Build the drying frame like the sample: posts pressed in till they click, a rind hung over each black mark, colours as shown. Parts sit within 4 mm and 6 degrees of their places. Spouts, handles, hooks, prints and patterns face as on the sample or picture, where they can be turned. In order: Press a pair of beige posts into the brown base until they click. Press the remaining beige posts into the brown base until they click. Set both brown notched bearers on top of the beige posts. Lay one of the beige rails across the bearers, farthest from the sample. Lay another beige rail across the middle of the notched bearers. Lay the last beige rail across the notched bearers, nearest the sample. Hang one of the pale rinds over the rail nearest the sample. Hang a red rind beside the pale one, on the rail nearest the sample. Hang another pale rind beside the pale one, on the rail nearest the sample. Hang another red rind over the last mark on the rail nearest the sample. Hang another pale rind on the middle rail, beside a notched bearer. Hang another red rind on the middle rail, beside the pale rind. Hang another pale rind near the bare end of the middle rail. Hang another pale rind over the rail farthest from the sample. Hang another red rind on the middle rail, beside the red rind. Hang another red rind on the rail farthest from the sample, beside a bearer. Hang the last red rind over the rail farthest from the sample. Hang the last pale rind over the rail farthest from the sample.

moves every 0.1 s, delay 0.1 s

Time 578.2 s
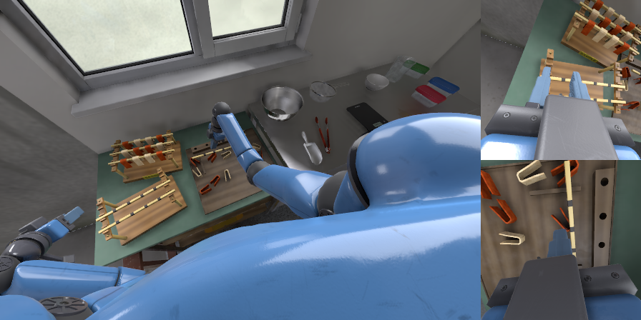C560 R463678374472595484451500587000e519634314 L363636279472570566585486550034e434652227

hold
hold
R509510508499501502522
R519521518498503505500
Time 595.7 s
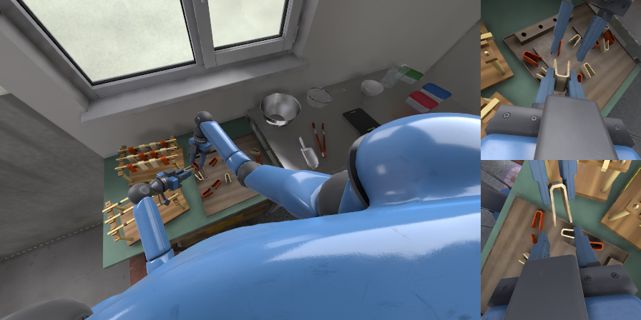C560 R446677346474585453414502551042e510631312 L436673335542562566589486456023e445652225

R509522484511509490500 L470494485494505516500
R512524480511509490500 L468494484494505516500
R513525478511509489500 L466494484494505516500
R514525478511510490500 L464495483493506515500
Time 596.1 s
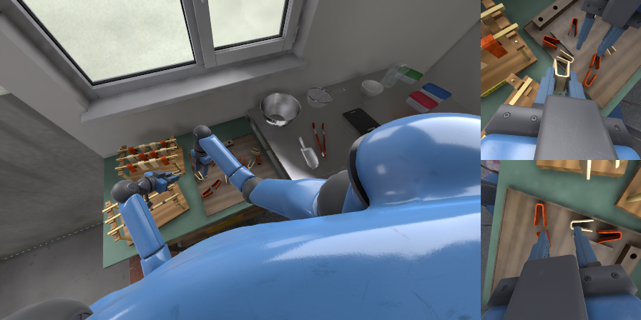C560 R450688339483594471423505563042e514640300 L423670328530576557587503450023e443652229

R514524479511510490500 L463496483493507515500
R513523480512509491500 L462496483493507515500
R512521481512509492500 L462497483492507515500
R511517484510508493500 L462498483492507515500
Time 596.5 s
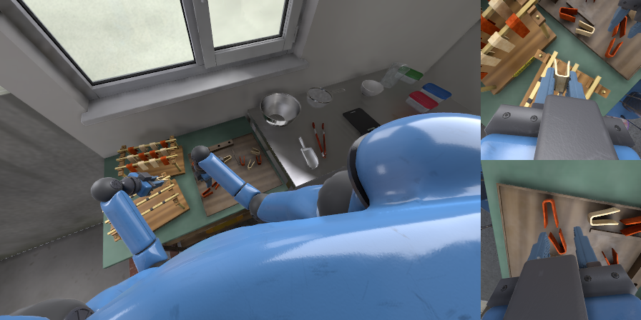C560 R456698330494599491433503575042e520646287 L406668321517587546579516441023e439652234

R508512489507506495500 L463500483491507514500
R504507494504503498500 L463501483491507514500
L463502484491507514500
R500500500500500500500 L465504484490507513500
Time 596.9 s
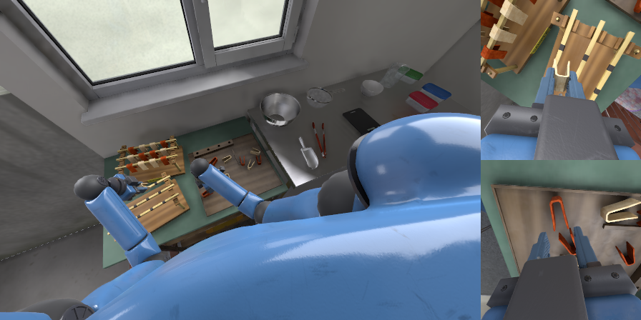C560 R459703326500600500440500580042e524649281 L390668313502594534567524430023e434651239

L466505485490507512500
L471504487491506510500
L478503490493505508500
L488502495
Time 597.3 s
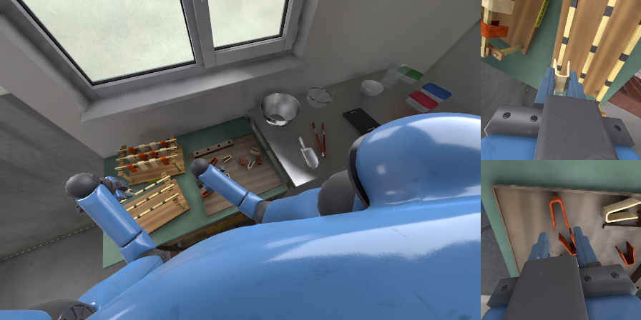C560 R459703326500600500440500580042e525649280 L376670307489597521556523421023e431649241

hold
hold
hold
hold
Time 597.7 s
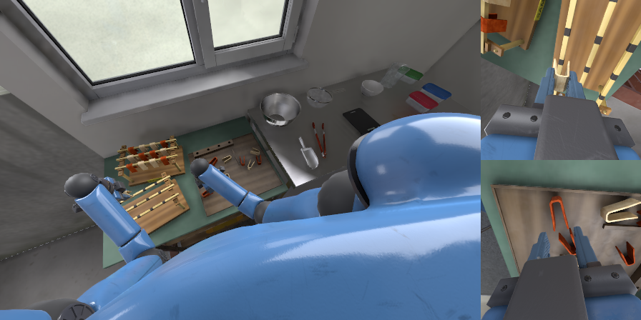C560 R459703326500600500440500580042e525649280 L374671306487597519555523419023e430649242

L499506502496500499500
L497514504492500497500
L497522506490500495500
R500502500 L497526506490500494500
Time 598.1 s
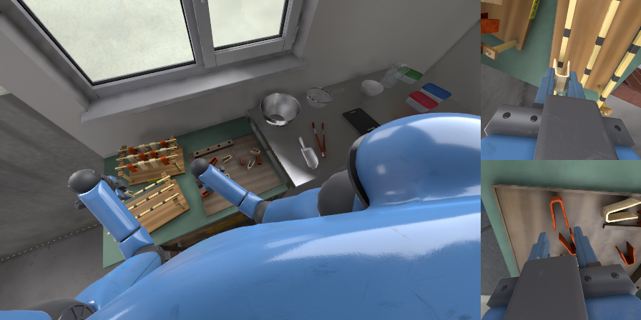C560 R459703326500600500439500580042e524649281 L373675308490599511555515418023e428648245

R500513500 L498524504492500495500
R500524500 L499521501494500496500
R501527499 L500516499496500497500
R501523499 L500512499497500498500
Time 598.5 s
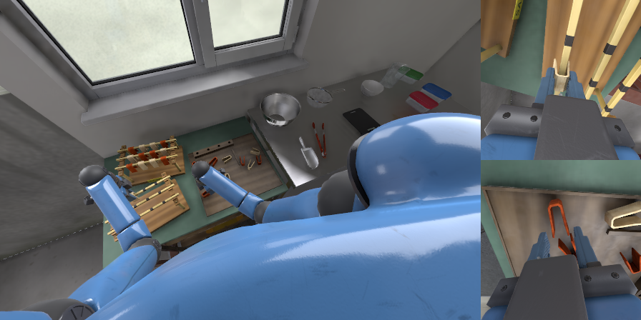C560 R459710326500600500439500580042e525649280 L373686309498600500556501417023e425646249

R500513500 L500506500
R500504500
R500500500
R500500500500500500485 L500501500500500500512
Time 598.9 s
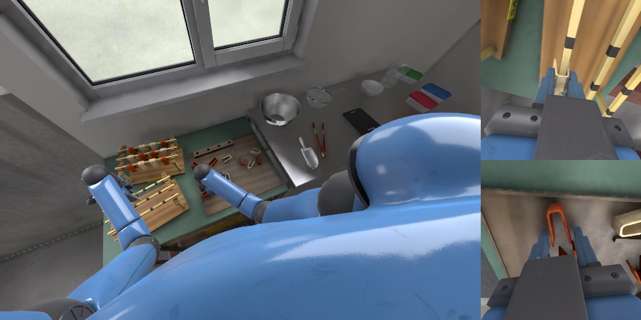C560 R459715326500600500439500580042e524649281 L373688309499600498556499417023e424646251

hold
hold
hold
hold
hold
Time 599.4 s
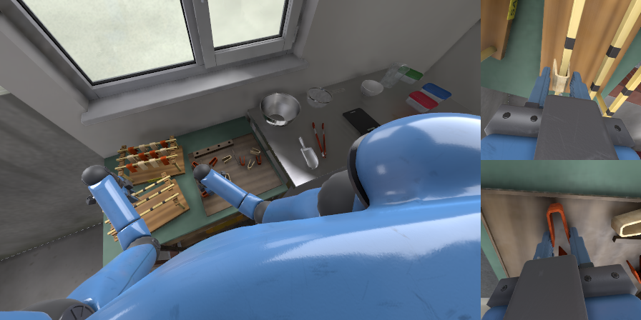C560 R459715326500600500439500580029e524649281 L373688309499600498556499417035e424646250

R500497500 L501497499501500501500
R500484500 L502486500504500502500
R498472500499500502500 L504477502507500502500
R493472501495500507500 L512480506510499498500
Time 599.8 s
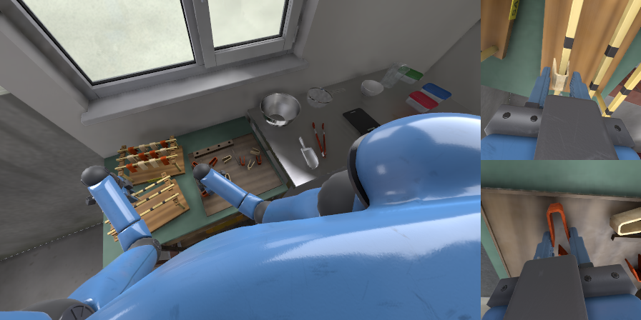C560 R459712326500600500439500580029e525649280 L373686309498600500556501417035e425646249

R487478502491499513500 L524488509513499492500
R482480505490499516500 L534491513513500488500
R478480506490499516500 L540492515512501487500
R477480507489499516500 L544492516511500486500
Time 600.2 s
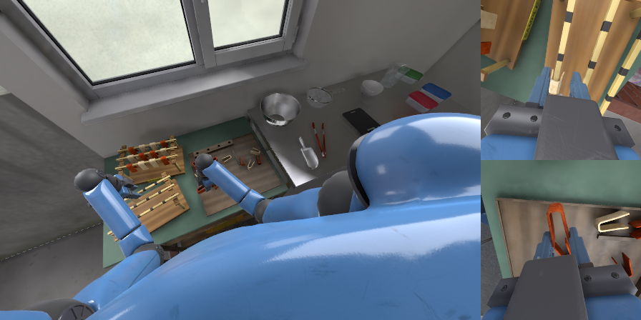C560 R453701327483598489439498579029e525649283 L382679313507598518557511419035e428648245

R476479507489499516500 L547491516510500484500
R476478507490500516500 L547489515509501484500
R477478507490500516500 L547488515509501484500
R478478507490499516500 L545487515509501484500
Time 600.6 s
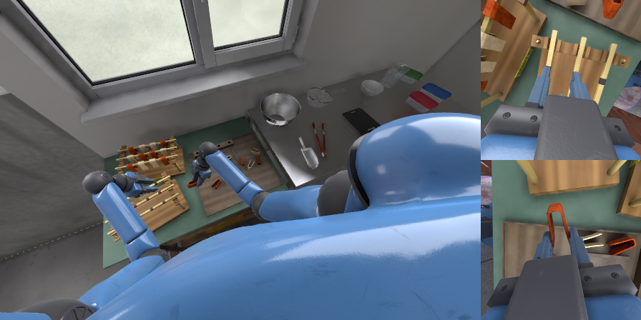C560 R443692330460588474439496579029e522646289 L402675319528590532559510420035e432650242

R478478507490499516500 L543487514509501484500
R482482506491500514500 L536488512508500487500
R487486504494500511500 L527491508506500490500
R493491502497500506500 L514495504504500494500
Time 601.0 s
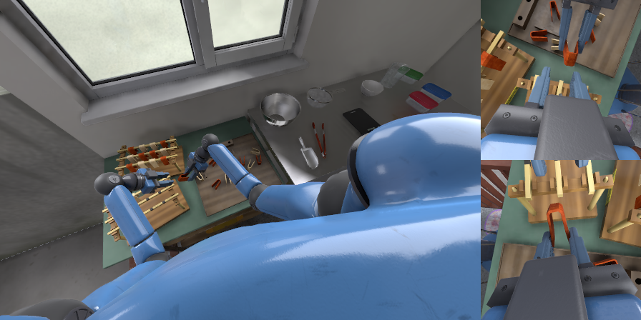C560 R434683333442572461439494579029e520644295 L421669325547577543560508420035e436651238

L504498501
hold
hold
L505507505
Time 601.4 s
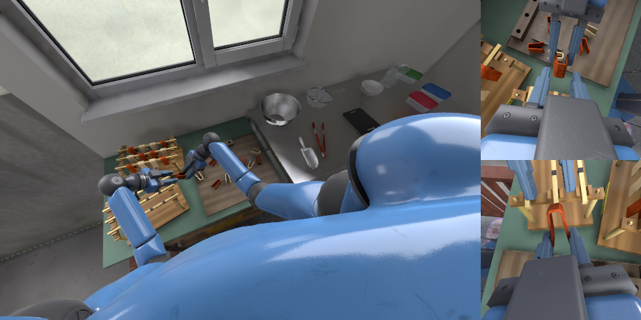C560 R432681334439568460440493579029e520643296 L424668327551573545561507421035e437651237

L510514510
L512516511
L510513509500500501500
R500500500 L505507504
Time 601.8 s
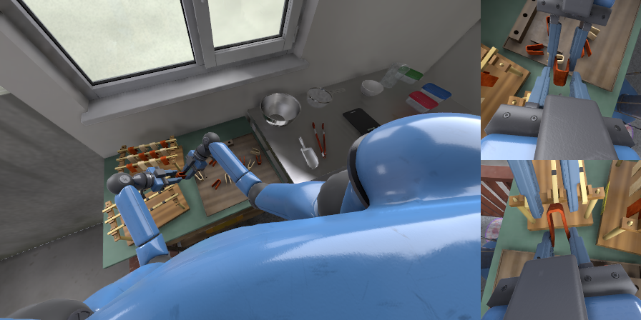C560 R432681334439568460440493579029e520643296 L428673330551573545560507421035e438651237

L502502501
L500500500
L500500500500500500486
hold
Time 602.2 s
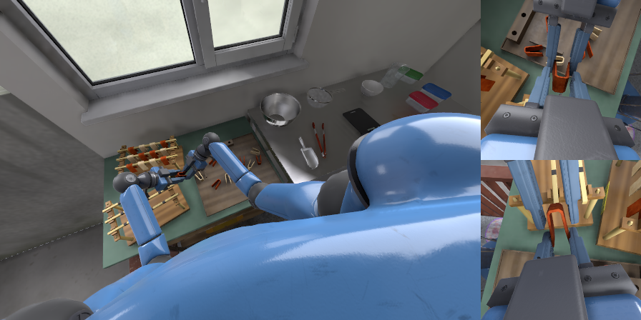C560 R432681334439568460440493579029e520643296 L429675331550574545560507421035e438651237

hold
hold
hold
hold
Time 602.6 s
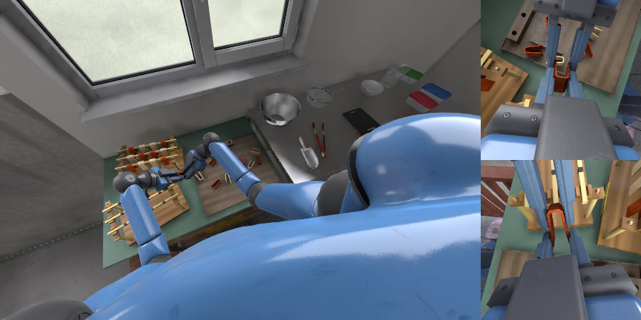C560 R432681334439568460440493579029e520643296 L429675331550574545560507421023e438651237

R500500500500500500514
hold
hold
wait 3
R501500500 L499499499
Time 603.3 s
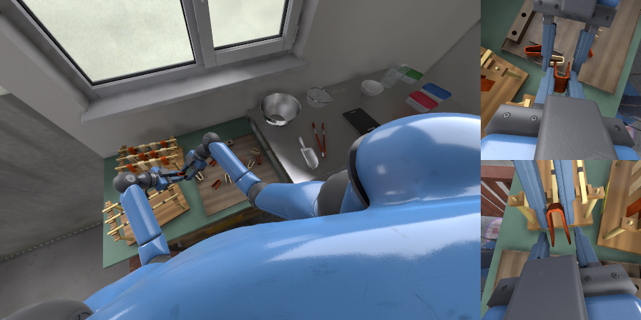C560 R432681334439568460440493579043e520643296 L429675331550574545560507421023e438651237

R504504502 L496495496
R506509505499501499500 L492490493500500501500
R506510506498505495500 L481488490498499506500
R504508506497509490500 L469488487496498512500
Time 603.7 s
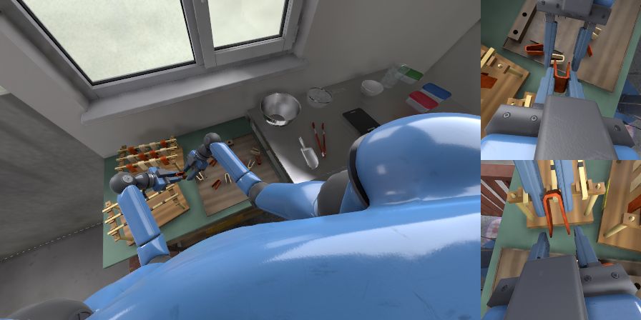C560 R433683335439568459440494580043e520643297 L427673330550574545560508421023e438651237

R502507505496511487500 L460490484496498516500
R502507505496511486500 L454492482496498516500
R502507505496512487500 L451495481496498516500
R501507505496513487500 L450497481496498515500
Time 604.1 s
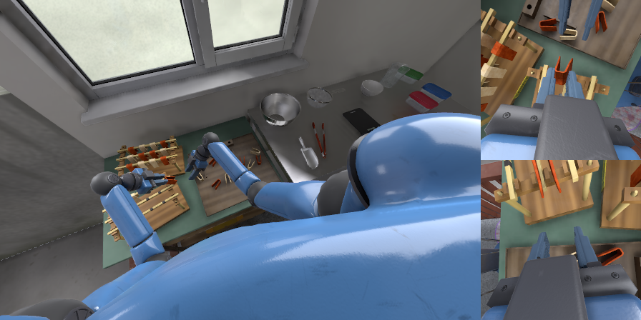C560 R435687337446576464453508588043e518642298 L411668323532585542560516422021e435651239

R501507505497512488500 L453497482496498514500
R501504504499507493500 L471498488497499509500
L490500496
hold
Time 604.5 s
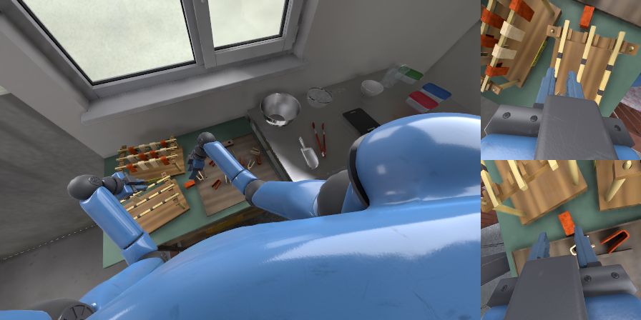C560 R435689340453583469470518594043e517641298 L393667316514591538558523422021e432650240

R501499500500500500500
hold
hold
R492509498505499497497
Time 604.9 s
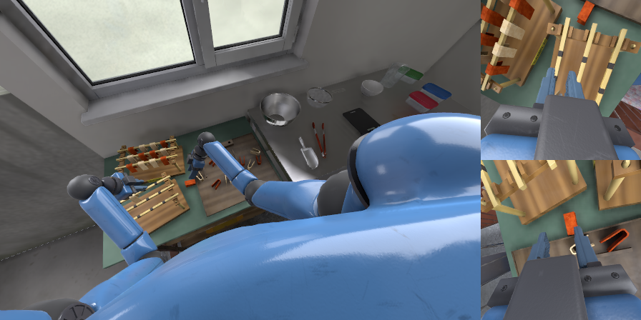C560 R435689340453583469470518594043e516641298 L392667316514592538558523422021e431650240

R483519495509498493500
R476524494512498490500
R475526494514498489500
R478523494513498490500
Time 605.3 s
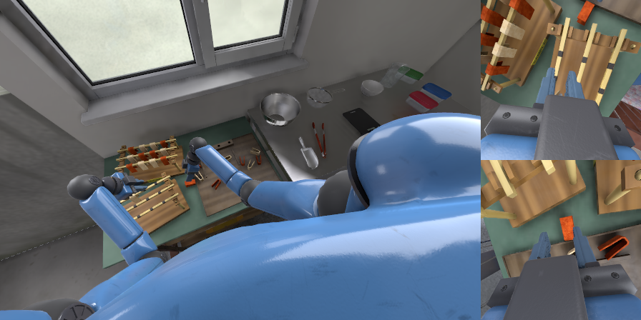C560 R429696338462590478469510595040e510640297 L392667316514592538558523422021e431650240

R483518495510498492500
R491509498
R498502500
hold
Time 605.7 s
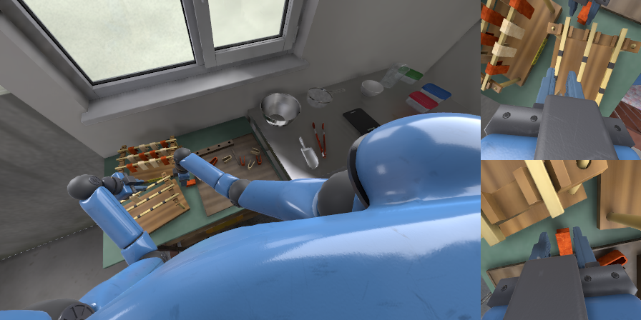C560 R422704336473596490467500594040e502636297 L393668316514592538558523422021e432650240

hold
R500512500
R500525500501500500500
R500528500
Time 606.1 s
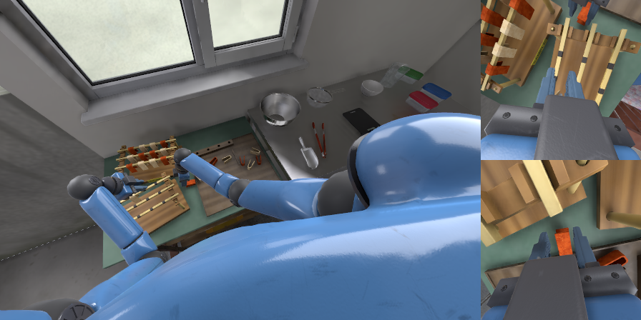C560 R421706336473596490467500594040e502635297 L392667316514592538558523422021e431650240

R500524500
R501513500
R500503500
hold
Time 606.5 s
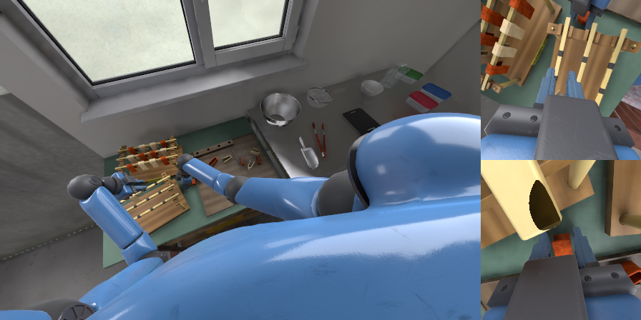C560 R422716336473596491467500594040e499633298 L392668316514592538558523422021e432650240

R500500499500500500485
hold
hold
hold
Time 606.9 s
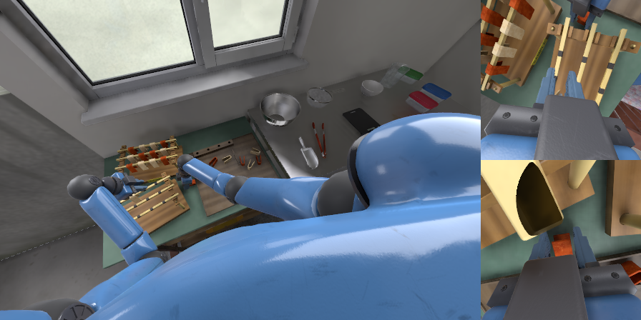C560 R422717336473596491467499594035e499633298 L392667316514592538558523422021e432650240

R501497500
R501485500
R500473501502499499500
R501476503507495498500
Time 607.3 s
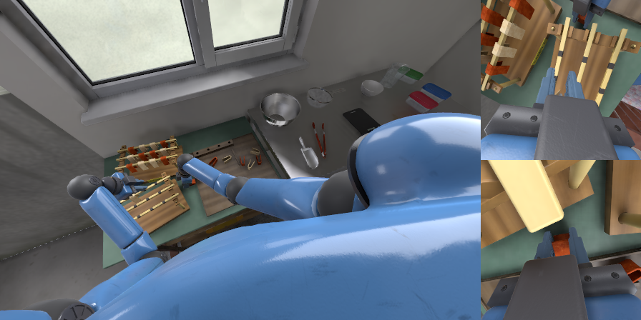C560 R422714336473596491467500594027e500634297 L392668316514592538558523422021e432650240

R502486505512491496500
R503491507514489495500
R504492507514489495500
R506493508514489495500
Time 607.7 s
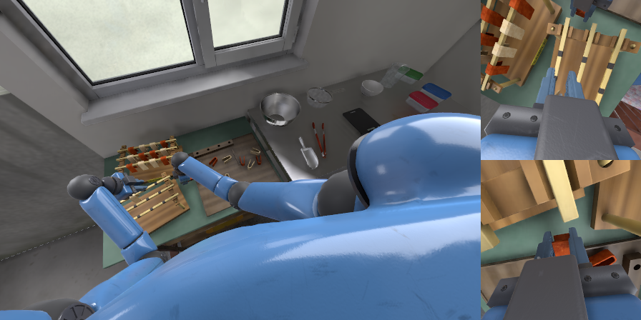C560 R422706338478597503456487589027e502636294 L392667316514592538558523422021e432650240

R506493509514489494500
R506493509514489493500
R507493509514489493500
R508493509514490493500
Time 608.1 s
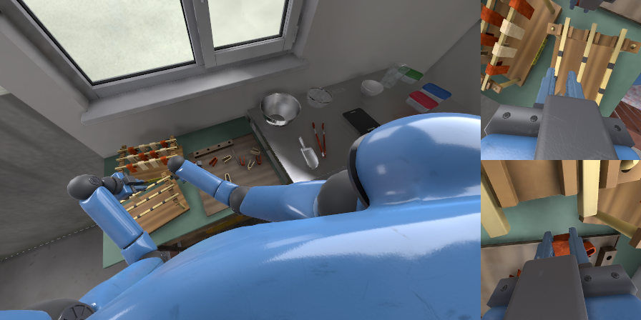C560 R425703342485597521440474576027e503638290 L392667316514592538558523422021e432650240

R508493510514490492500 L501500502500501500514
R508494510513490491500 L506503512498503501500
R508494509512490491500 L512505524496506502500
R508494510512490490500 L516507535494510502500
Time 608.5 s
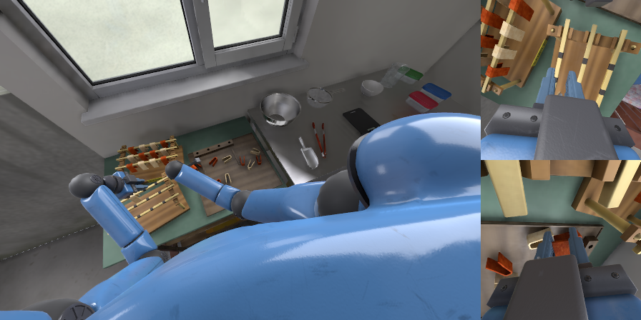C560 R428700347491592539426468559027e504640288 L393668318514592536557523421026e431650242

R508494511513490490500 L519508541493512501500
R508494510513490490500 L520506543493512501500
R509494509512491489500 L520504542493513501500
R509493509512492488500 L521502541492514500500
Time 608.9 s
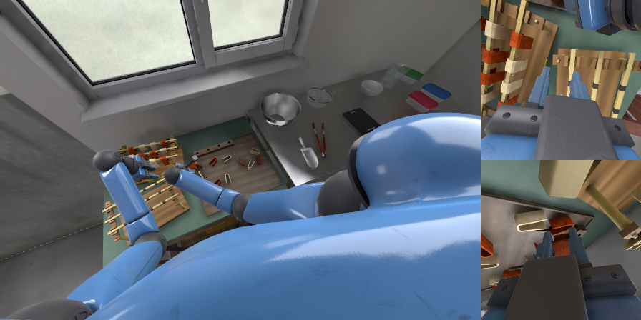C560 R432697351497584555413471540027e506641285 L401671335517595524542515411035e428645256

R508493509512492488500 L522500540491514499500
R507493508511492487500 L524498537491513499500
R508493509511492487500 L527497534491513499500
R508492509511492487500 L530497529491514499500
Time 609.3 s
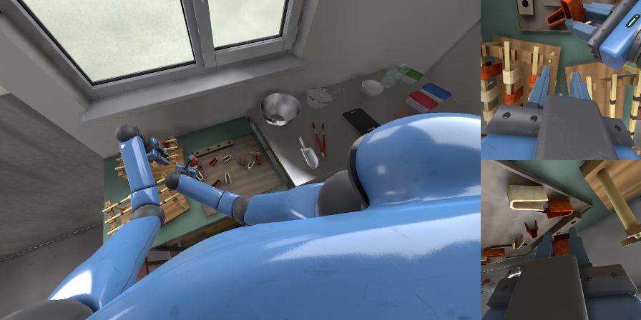C560 R436695355505573568405483525027e506642283 L411672353521597507522502403035e426634276

R508492508511493487500 L533496524491514499500
R507492507511494486500 L538496518490514498500
R507492507511494486500 L540497512491513498500
R507491507511494486500 L536498506493510499500
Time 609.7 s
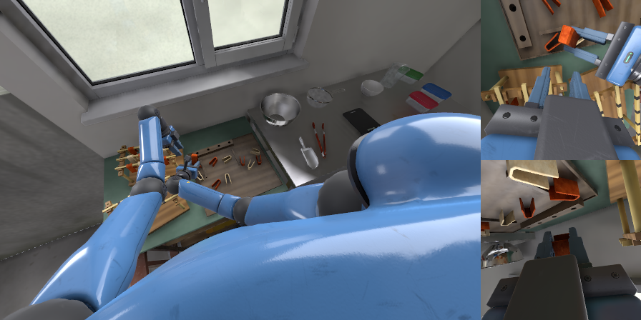C560 R439691358510559580401500512027e506642282 L426670364523596487501486401035e430619293

R507491507510495486500 L528499502494507500500
R505493506508497487500 L515499500
R503494504506498490500 L505499500
R501496502504498495500 L500500499500500499500
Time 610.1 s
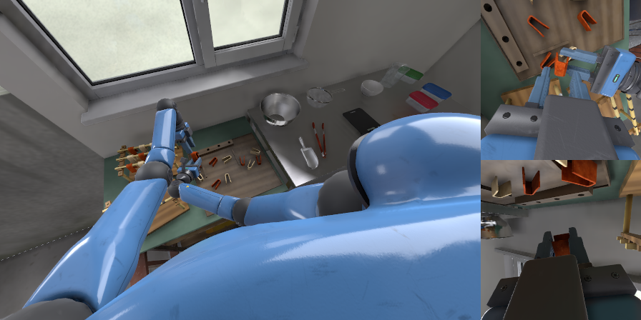C560 R441688362514544589402519506027e505641282 L438670365521595476489478403035e435611300

hold
hold
R501500500 L500500500
hold
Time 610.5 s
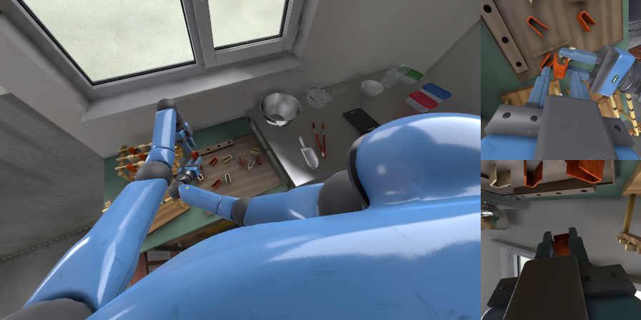C560 R442687362515540591403524505027e505642282 L438670365522594476489478403035e436611300

hold
L502509498501500501500
L504518496501499501500
L505521494
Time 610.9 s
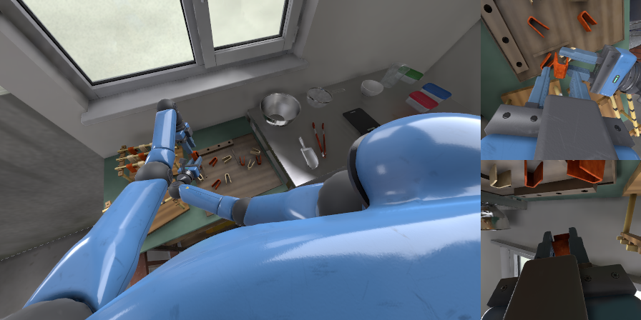C560 R442687362515540590403524505027e505642281 L438672365522595477489478403035e436612300

L505518495501499500500
L503511497
hold
hold
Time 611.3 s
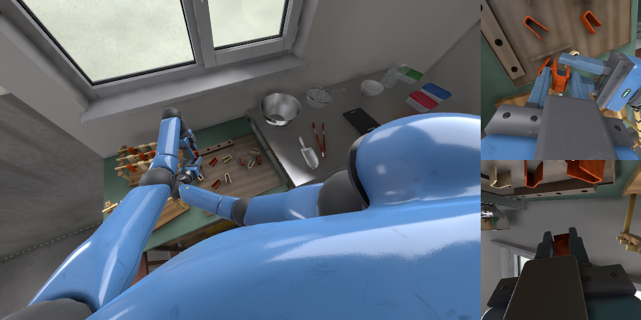C560 R442687362515540590403523505027e505642281 L440679363522595478491479403035e437615297

L500499500500499501486
hold
L501500500500500500500
hold
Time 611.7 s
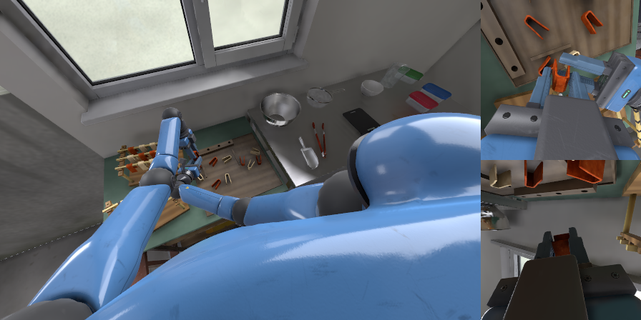C560 R442687362515540590403524505027e505642282 L440679363521595478492479403026e437615297

L500499500
hold
R500499499500500500515
hold
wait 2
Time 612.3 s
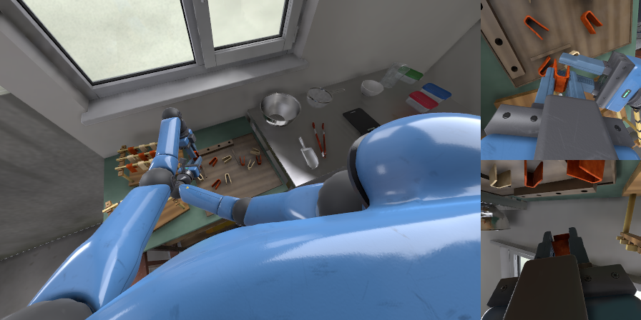C560 R442687362515540590403523505033e505642282 L440679363521595478491479403023e437615297

R500500500
hold
R500501498 L500497500
R501505489 L497484503
R502509481500501501500 L494473506501500500500
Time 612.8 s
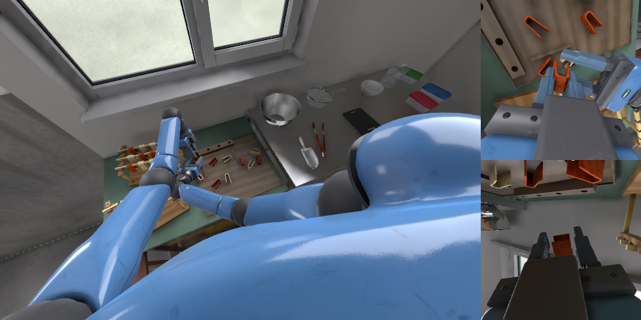C560 R442687362515540590403523505042e505642281 L440679363521595478492479403023e437615297

R501508485498503506500 L494480503506497502500
R500505493496506513500 L495494495511493504500
R499503496495508516500 L492501486514491505500
R499503497495508516500 L487500480514491506500
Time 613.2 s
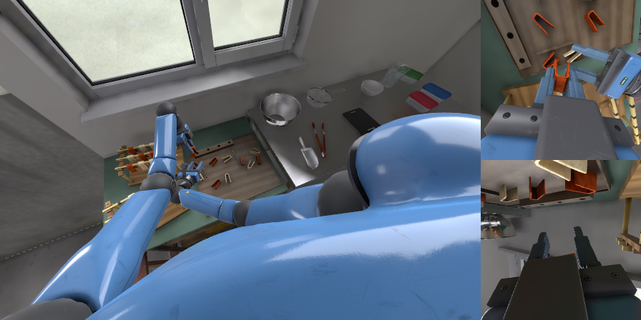C560 R442690356515544588401514509042e506643279 L438671364519597487497488401023e437621292

R499503498495508515500 L480499473513490506500
R500503498494509515500 L474498468512489506500
R499503498494509515500 L469498465510490505500
R499503499495509515500 L466497465508490505500
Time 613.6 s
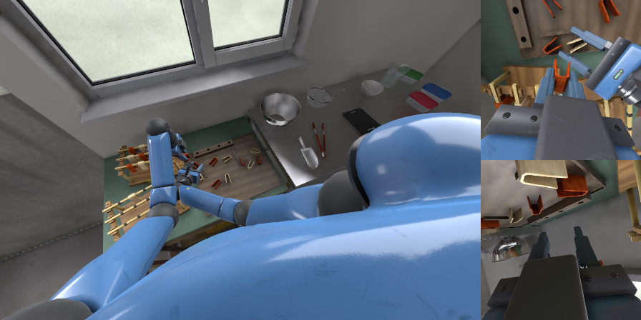C560 R442692355514555583403492522042e507643280 L429670353510599510512509401023e437638273

R499504499495510514500 L464496466506490505500
R499504499494511514500 L462495466505491505500
R499503499494511514500 L461495467504492504500
R499503499495511514500 L461496468503492503500
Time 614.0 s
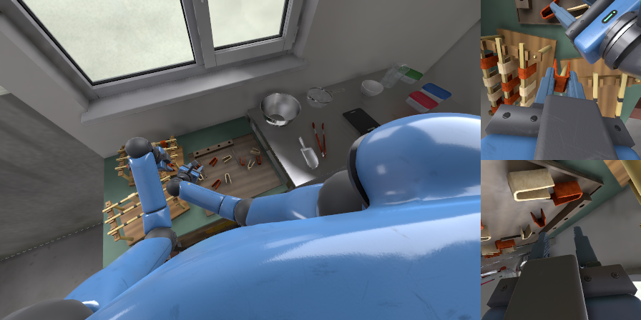C560 R441694355513564576411473538042e507643281 L413669338501598522525521406023e435646256

R499503499495511513500 L460496469502492503500
R499503499494512513500 L459496470502492503500
R499503499494512512500 L459497470501492503500
R499503499494512512500 L459499470500492502500
